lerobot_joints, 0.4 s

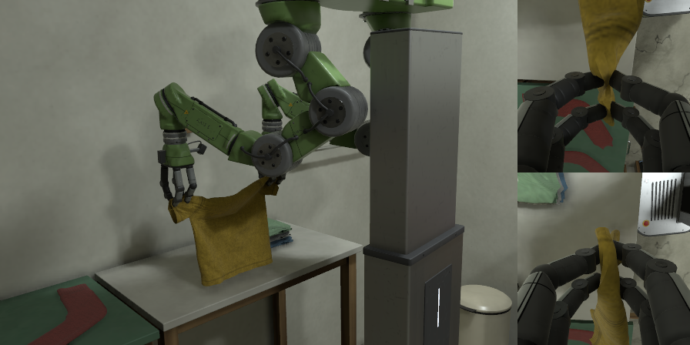R joints -33 -39 80 80 102 165 -38, 360 -31 275, 7 -1 -100, -99 11 -7, 0, tips 18 -1 144, 18 9 149, -18 7 148, -18 -7 148. L joints 17 -41 85 75 74 -162 50, 394 287 276, 3 -1 -100, -99 11 -4, 0, tips 18 10 144, 18 -5 143, -18 -3 141, -18 9 146. Torso joints 846. Base. Camera -606 999 579, 69 -70 -20, -72 -70 -4
{"right_j1.pos": -32.9, "right_j2.pos": -39.0, "right_j3.pos": 80.2, "right_j4.pos": 80.1, "right_j5.pos": 101.7, "right_j6.pos": 165.0, "right_j7.pos": -37.8, "right_grip.pos": 0, "right_thumb_x.pos": 17.6, "right_thumb_y.pos": -1.1, "right_thumb_z.pos": 143.9, "right_index_x.pos": 18.4, "right_index_y.pos": 9.0, "right_index_z.pos": 149.4, "right_middle_x.pos": -18.4, "right_middle_y.pos": 7.1, "right_middle_z.pos": 148.1, "right_ring_x.pos": -18.4, "right_ring_y.pos": -7.4, "right_ring_z.pos": 148.2, "left_j1.pos": 16.8, "left_j2.pos": -40.5, "left_j3.pos": 84.9, "left_j4.pos": 75.0, "left_j5.pos": 73.9, "left_j6.pos": -162.3, "left_j7.pos": 50.4, "left_grip.pos": 0, "left_thumb_x.pos": 18.3, "left_thumb_y.pos": 9.5, "left_thumb_z.pos": 144.2, "left_index_x.pos": 18.4, "left_index_y.pos": -5.4, "left_index_z.pos": 142.5, "left_middle_x.pos": -18.4, "left_middle_y.pos": -3.3, "left_middle_z.pos": 141.4, "left_ring_x.pos": -18.4, "left_ring_y.pos": 9.3, "left_ring_z.pos": 146.1, "t1.pos": 846.0, "forward.pos": 0.0, "left.pos": 0.0, "turn_left.pos": 0.0}

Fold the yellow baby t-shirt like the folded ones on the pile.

{"right_j1.pos": -32.8, "right_j2.pos": -39.3, "right_j3.pos": 80.5, "right_j4.pos": 79.9, "right_j5.pos": 101.8, "right_j6.pos": 165.0, "right_j7.pos": -37.8, "right_grip.pos": 0, "right_thumb_x.pos": 18.2, "right_thumb_y.pos": 25.1, "right_thumb_z.pos": 125.1, "right_index_x.pos": 18.4, "right_index_y.pos": -40.0, "right_index_z.pos": 109.4, "right_middle_x.pos": -18.4, "right_middle_y.pos": -40.1, "right_middle_z.pos": 110.5, "right_ring_x.pos": -18.4, "right_ring_y.pos": 40.0, "right_ring_z.pos": 110.5, "left_j1.pos": 16.4, "left_j2.pos": -40.9, "left_j3.pos": 85.2, "left_j4.pos": 75.0, "left_j5.pos": 73.4, "left_j6.pos": -162.6, "left_j7.pos": 50.7, "left_grip.pos": 0, "left_thumb_x.pos": 18.7, "left_thumb_y.pos": -16.7, "left_thumb_z.pos": 128.0, "left_index_x.pos": 18.4, "left_index_y.pos": 27.4, "left_index_z.pos": 119.6, "left_middle_x.pos": -18.4, "left_middle_y.pos": 27.7, "left_middle_z.pos": 119.7, "left_ring_x.pos": -18.4, "left_ring_y.pos": -29.4, "left_ring_z.pos": 117.3, "t1.pos": 846.0, "forward.pos": 0.0, "left.pos": 0.0, "turn_left.pos": 0.0}
